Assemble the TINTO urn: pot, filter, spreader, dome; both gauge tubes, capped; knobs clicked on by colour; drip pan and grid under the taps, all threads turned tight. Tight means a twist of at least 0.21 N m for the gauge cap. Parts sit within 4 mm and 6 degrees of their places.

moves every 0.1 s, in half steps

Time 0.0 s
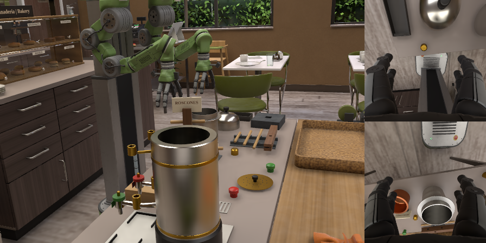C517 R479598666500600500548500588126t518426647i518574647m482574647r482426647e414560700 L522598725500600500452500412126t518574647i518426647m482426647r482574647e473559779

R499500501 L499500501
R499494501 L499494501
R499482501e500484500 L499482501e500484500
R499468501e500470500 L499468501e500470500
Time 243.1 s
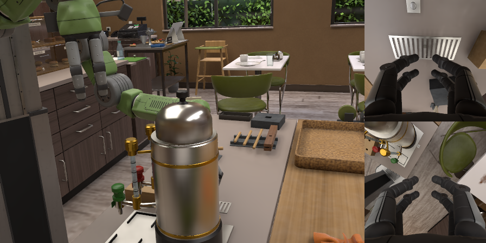C517 R456528413505600501527499404026t518479647i518521647m482521647r482479647e394495454 L509631514506598516406500535026t519521647i518479646m482479647r482522647e440557544

L499510499t500498500i500501500m500502500r500498500
L499522499500500503500t500493498i500509497m500510497r500490497
L500528500t500498499i500502499m500503499r500497499
L500526500500500500500t500493498i500510497m500510497r500490497
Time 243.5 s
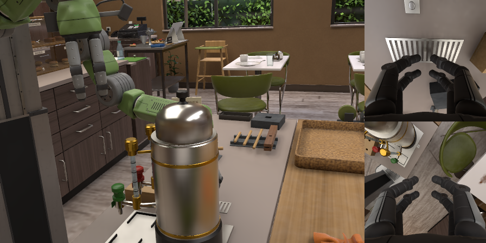C517 R456528413505600501527499404026t518479647i518521647m482521647r482479647e394495454 L509635513505599517406499535017t519517646i518483645m482484645r482516645e442556543

L496516502t500502501i500497502m500497502r500503502
Lm500496502r500504502
hold
hold
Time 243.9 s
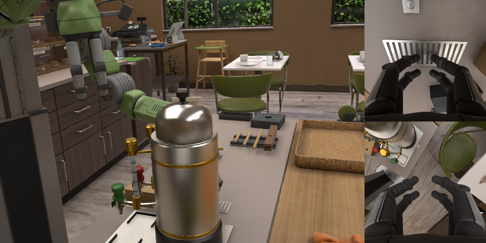C517 R456528413505600501527499404026t518479647i518521647m482521647r482479647e394495454 L509638513505598517406499535020t519518646i518482646m482482647r482518647e442556543

Lt500498500i500502500m500503500r500497500
Lt500496500i500505500m500505500r500495500
Lt500496500m500505500r500495500
Lt500496500i500505500m500505500r500495500
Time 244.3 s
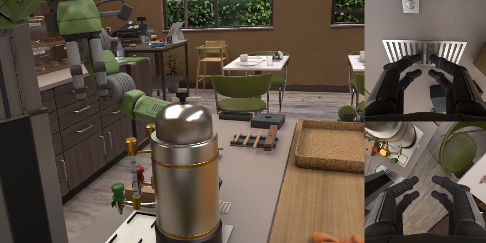C517 R456528413505600501527499404026t518479647i518521647m482521647r482479647e394495454 L509638513505598516406499535015t519516646i518484646m482485647r482515647e442556543

Lt500496500i500505500m500505500r500495500
Lt500496500i500505500m500505500r500495500
Lt500496500i500505500m500505500r500495500
Lt500496500i500505500m500505500r500494500
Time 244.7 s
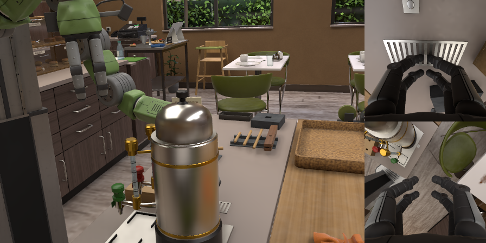C517 R456528413505600501527499404026t518479647i518521647m482521647r482479647e394495454 L509637513505598516406499535005t519511646i518490647m482491647r482510647e442556543

Lt500499500i500502499m500502499r500498499
Lt500494497i500511495m500509495r500491495
Lt500488494i500519490m500518490r500482490
Lt500484491i500524486m500522487r500478487
L500496500i500523487
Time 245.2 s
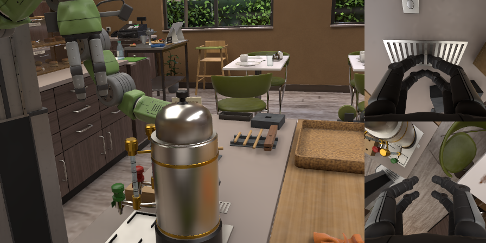C517 R456528413505600501527499404026t518479647i518521647m482521647r482479647e394495454 L509638513505598517406499535000t519508646i518492646m482495645r482505645e442556543

L500486500t500484492m500522488r500478488
L500472500
L507454504500502500500
L519442509500504500500
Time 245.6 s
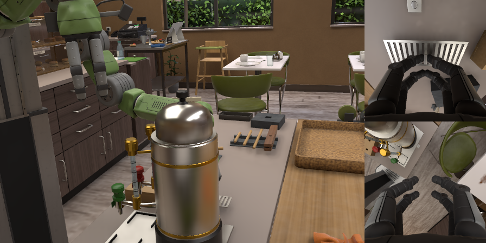C517 R456528413505600501527499404026t518479647i518521647m482521647r482479647e394495454 L510631514506599516407500536000t519508646i518492646m482495645r482505645e441556543

L550446516500508500500
L577458525500514500500
L595466530500516500500
L596472531500516500500
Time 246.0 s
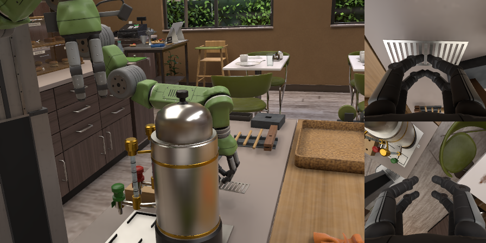C517 R456528413505600501527499404026t518479647i518521647m482521647r482479647e394495454 L527623519507599516410499544000t519508646i518492646m482495645r482505645e451550542

L589472530500516500500
L576474527500514497500
L555480520500510497500
L532486510499506499500
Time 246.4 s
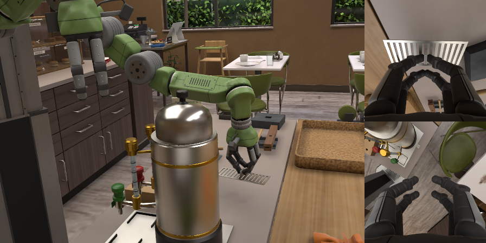C517 R456528413505600501527499404026t518479647i518521647m482521647r482479647e394495454 L542619524508599515415499552000t519508646i518492646m482495645r482505645e465539542

L513490504500504500500
hold
hold
hold
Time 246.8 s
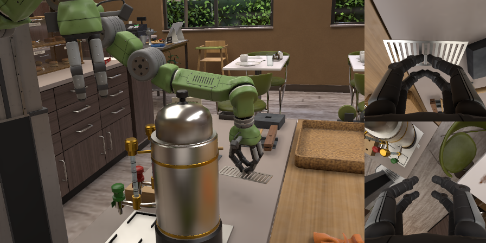C517 R456528413505600501527499404026t518479647i518521647m482521647r482479647e394495454 L543619524509599515415499553000t519508646i518492646m482495645r482505645e468537541

hold
hold
L493494502
hold
hold
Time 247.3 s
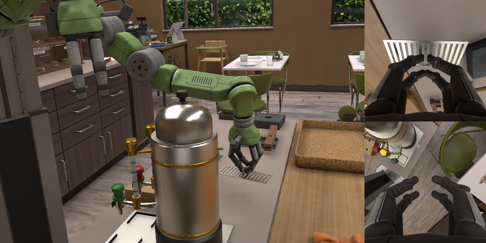C517 R456528413505600501527499404026t518479647i518521647m482521647r482479647e394495454 L543619524509599515415499553000t519508646i518492646m482495645r482505645e467537541

hold
B500501501
B500506503
B499513506
B498520509
